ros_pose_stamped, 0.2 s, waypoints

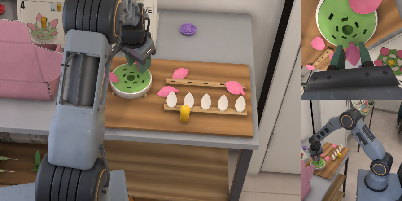R 530 -194 72, 10 -12 -99, 78 63 0, 36. Camera -421 -69 1069, 63 -10 -77, -17 -99 0
pose: {position: {x: 0.5295, y: -0.1943, z: 0.0721}, orientation: {x: 0.428, y: 0.900, z: -0.034, w: 0.071}}
gripper: {position: 0.0357}

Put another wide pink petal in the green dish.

pose: {position: {x: 0.5294, y: -0.1943, z: 0.0657}, orientation: {x: 0.428, y: 0.901, z: -0.029, w: 0.058}}
gripper: {position: 0.0267}
